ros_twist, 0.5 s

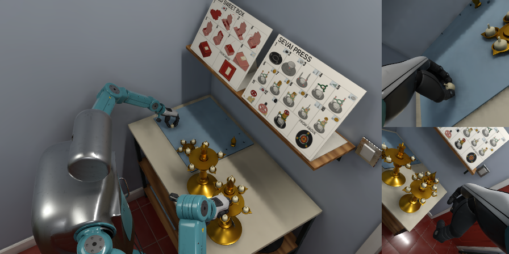R 428 -203 418, 0 0 -100, 90 44 0, 31, tips 16 15 107, 16 78 107, 6 43 74. L 435 639 28, 0 0 -100, -97 -25 0, 16, tips 15 -29 124, 24 -60 126, 7 -60 125. Base. Camera 239 -687 1347, 16 69 -71, 97 -23 -1

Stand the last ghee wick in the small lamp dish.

right_twist: {linear: {x: 0.000, y: 0.000, z: 0.000}, angular: {x: 0.00, y: 0.00, z: 0.00}}
right_gripper: {position: 0.030}
right_thumb: {thumb_x: 0.000, thumb_y: 0.000, thumb_z: 0.000}
right_index: {index_x: 0.000, index_y: 0.000, index_z: 0.000}
right_middle: {middle_x: 0.000, middle_y: 0.000, middle_z: 0.000}
left_twist: {linear: {x: 0.000, y: 0.001, z: 0.022}, angular: {x: 0.00, y: 0.00, z: 0.00}}
left_gripper: {position: 0.000}
left_thumb: {thumb_x: 0.002, thumb_y: 0.000, thumb_z: 0.000}
left_index: {index_x: -0.002, index_y: 0.003, index_z: 0.000}
left_middle: {middle_x: -0.002, middle_y: 0.002, middle_z: 0.000}
cmd_vel: {linear: {x: 0.000, y: 0.000}, angular: {z: 0.000}}
